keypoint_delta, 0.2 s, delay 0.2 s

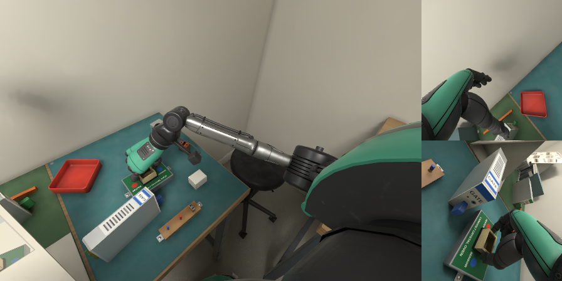R -183 476 324, -23 94 26, -73 1 -68, 27, tips 15 17 124, 15 73 125, 6 45 63, -10 42 56, -22 42 51. L -426 191 285, 0 100 0, 52 0 -85, 96, tips 15 12 123, 21 -106 124, 4 -106 125, -13 -107 122, -28 -104 102. Base. Camera 526, 2 71 70, 100 -3 0

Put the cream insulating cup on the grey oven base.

R501499499503499504496499498t501497500i500502500m500500501r500499500l501500500 L500500500 B500500500
